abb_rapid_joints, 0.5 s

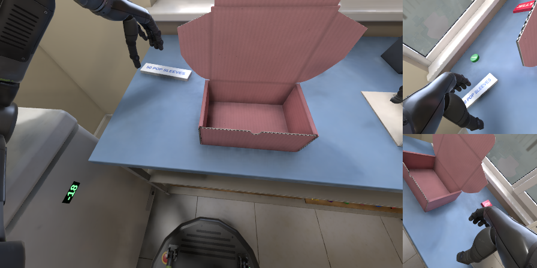R joints 86 83 -21 121 101 -93 17, 431 -340 137, 0 1 -100, 92 40 0, 78, tips 14 0 125, 21 93 125, 4 93 126, -13 93 122, -28 95 107. L joints 109 44 -57 92 74 -88 23, 640 207 110, 0 1 -100, -93 36 0, 83, tips 15 2 125, 21 -96 125, 4 -96 125, -13 -97 122, -27 -94 107. Torso joints 75. Base. Head 6 38. Camera 254 9 328, 51 8 -86, 10 -99 -4
T_ROB_R: MoveAbsJ [85.8,83.2,-21.4,121.4,101.3,-92.8,17.0], vmax, fine, tool0;
T_ROB_R: g_MoveTo 78.4;
T_ROB_R: Set_thumb [14.5,-0.1,124.6];
T_ROB_R: Set_index [20.8,93.3,125.3];
T_ROB_R: Set_middle [3.9,93.3,125.5];
T_ROB_R: Set_ring [-12.6,93.4,121.9];
T_ROB_R: Set_little [-28.1,94.6,107.1];
T_ROB_L: MoveAbsJ [109.4,43.6,-57.3,92.2,74.0,-88.0,22.5], vmax, fine, tool0;
T_ROB_L: g_MoveTo 83.2;
T_ROB_L: Set_thumb [14.6,2.3,124.8];
T_ROB_L: Set_index [21.4,-95.7,125.3];
T_ROB_L: Set_middle [3.8,-96.0,125.3];
T_ROB_L: Set_ring [-12.7,-96.7,121.6];
T_ROB_L: Set_little [-27.4,-94.2,107.3];
Set_torso [75.3];
Set_base [0.0,0.0,0.0];
Set_head [6.1,38.1];

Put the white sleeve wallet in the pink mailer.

T_ROB_R: MoveAbsJ [85.8,83.2,-21.3,121.5,101.4,-92.8,17.1], vmax, fine, tool0;
T_ROB_R: g_MoveTo 78.0;
T_ROB_R: Set_thumb [14.5,0.0,124.6];
T_ROB_R: Set_index [20.8,93.5,125.3];
T_ROB_R: Set_middle [3.9,92.9,125.4];
T_ROB_R: Set_ring [-12.6,93.4,121.8];
T_ROB_R: Set_little [-28.2,94.6,107.1];
T_ROB_L: MoveAbsJ [110.5,34.6,-60.4,78.2,66.2,-85.3,24.9], vmax, fine, tool0;
T_ROB_L: g_MoveTo 82.9;
T_ROB_L: Set_index [21.4,-95.9,125.3];
T_ROB_L: Set_middle [3.8,-96.2,125.3];
T_ROB_L: Set_ring [-12.7,-96.9,121.6];
T_ROB_L: Set_little [-28.2,-97.6,105.6];
Set_base [0.1,0.0,0.0];
